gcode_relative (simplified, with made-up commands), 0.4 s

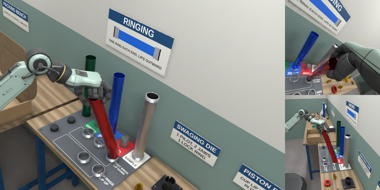R 601 -71 341, 32 -12 -94, 88 -33 34, 42, tips 20 25 148, 31 86 150, 8 86 150, -13 51 67. Camera 150 -728 918, 61 57 -55, 76 -63 18

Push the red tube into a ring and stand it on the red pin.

G91 G1 X7.5 Y-2.3 Z0.7 A1.5 B3.1 C0.1 S27.2
